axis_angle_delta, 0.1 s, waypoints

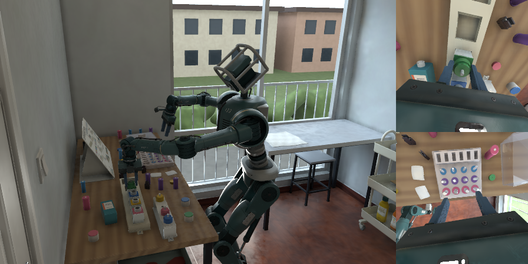R 444 -318 200, 26 -4 -96, 33 -94 13, 62. L 611 161 98, -1 0 -100, -99 -15 1, 38. Base. Camera 431 1626 853, -9 -94 -32, -100 10 1

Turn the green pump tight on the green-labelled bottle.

right position: 0.0 0.0 0.0; rotation: 0.18 0.14 0.97 0.4
left position: 0.0 0.0 0.0; rotation: -0.02 -0.01 -1.00 38.7; gripper: 2.3
base: 0.0 0.0 0.0
